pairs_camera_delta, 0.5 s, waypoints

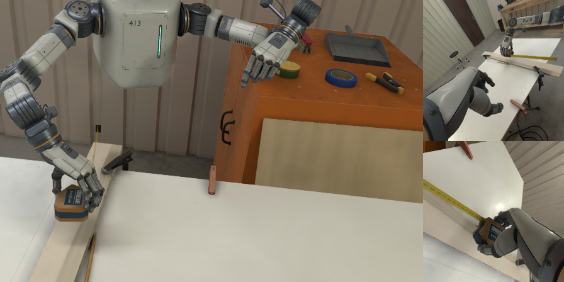R -305 131 971, -15 94 31, 99 14 6, 60, tips 28 9 124, 21 83 125, 4 86 126, -13 88 122, -28 81 109. L 100 -155 1119, -38 77 52, 51 -29 81, 30, tips 15 -15 125, 15 -78 126, 7 -44 74, -10 -40 66, -22 -39 60. Camera 797, 12 -84 -53

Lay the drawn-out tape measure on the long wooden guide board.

R: position x=-7 y=+5 z=+2 rotation rx=+0.3 ry=-3.3 rz=-1.3 grip=-15 thumb thumb_x=-2 thumb_y=+31 thumb_z=-6 index index_x=+0 index_y=-17 index_z=-3 middle middle_x=+1 middle_y=-10 middle_z=-2 ring ring_x=+1 ring_y=-3 ring_z=+0 little little_x=+0 little_y=+0 little_z=+0 | L: position x=+0 y=+0 z=+0 grip=-1 thumb thumb_x=+0 thumb_y=+0 thumb_z=+0 index index_x=+0 index_y=+0 index_z=+0 middle middle_x=+0 middle_y=+0 middle_z=+0 ring ring_x=+0 ring_y=+0 ring_z=+0 little little_x=+0 little_y=+0 little_z=+0
